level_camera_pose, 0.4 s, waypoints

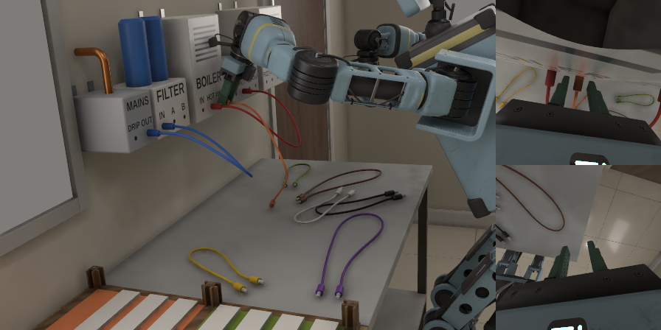R 388 383 2002, 0 100 -1, -5 1 100, 35. L -79 266 1565, -41 89 18, 39 0 92, 35. Base. Camera 613, -2 28 96, 100 7 0
R597596750500600499495501600035 L480566641459589518539500592035 B500500500

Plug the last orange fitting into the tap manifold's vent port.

L497558637459589518539500592035
